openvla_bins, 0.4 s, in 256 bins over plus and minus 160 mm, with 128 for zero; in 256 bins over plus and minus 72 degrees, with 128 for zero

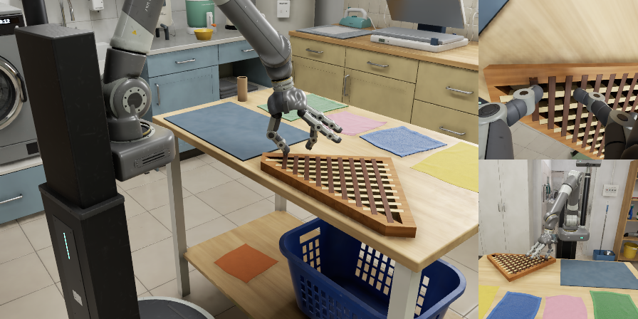R 169 -43 1377, 26 89 37, 96 -18 -23, 45, tips 0 -35 176, 30 125 157, 0 33 178, -30 118 163. Base. Camera 612, -2 -91 -42

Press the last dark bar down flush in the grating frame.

128 135 132 128 128 128 75 128 128 128 128 128 128 128 128 128 128 128 128 128 128 128
